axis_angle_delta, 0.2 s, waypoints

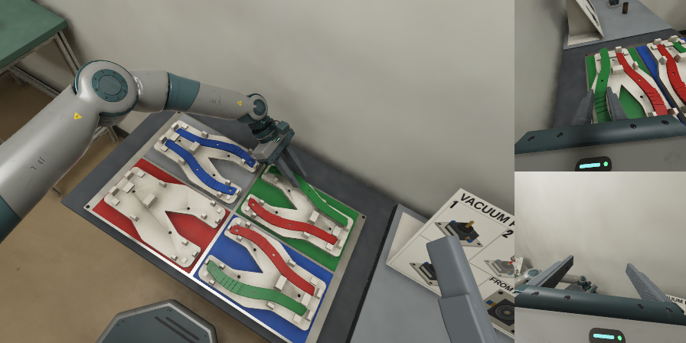R 457 -305 569, 87 50 -7, 47 -85 -24, 128. L 733 -112 49, -4 -75 -66, -100 6 0, 30. Base. Camera 290 -113 803, 46 14 -88, 49 -86 13

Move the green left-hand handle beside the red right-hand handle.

right position: 0.0 0.0 0.0; rotation: -0.53 0.85 0.10 0.1
left position: 0.0 0.0 -1.3; rotation: 0.09 0.08 -0.99 0.6; gripper: 2.0
base: 0.0 0.0 0.0
